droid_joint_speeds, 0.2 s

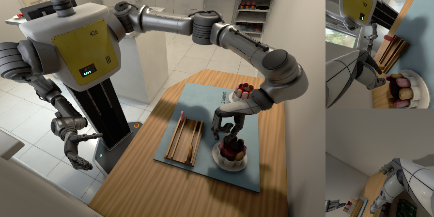R joints -49 0 -17 135 -41 1 128, 358 -225 906, 81 59 4, 59 -81 -6, 104, tips 9 -10 133, 25 112 135, 7 113 135, -11 113 131. L joints 83 34 -66 52 134 -93 -130, 710 75 961, 14 -48 -87, 92 38 -6, 5, tips 16 -35 134, 17 -66 135, 7 -48 80, -11 -44 71. Torso joints 679. Base. Camera 796 -245 1420, -52 46 -72, 73 67 -9

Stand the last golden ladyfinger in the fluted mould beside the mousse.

[0.00, 0.00, 0.00, 0.00, 0.03, 0.00, -0.03, 0.00, 0.000, 0.000, 0.000, 0.000, 0.000, 0.000, 0.000, 0.000, 0.000, 0.000, 0.000, 0.000, 0.11, 0.25, -0.20, 0.83, 0.15, 0.52, 0.38, 0.91, 0.000, 0.005, 0.000, 0.000, -0.005, 0.000, 0.000, 0.000, 0.000, 0.000, 0.000, 0.000, 0.001, 0.000, 0.000, 0.00]
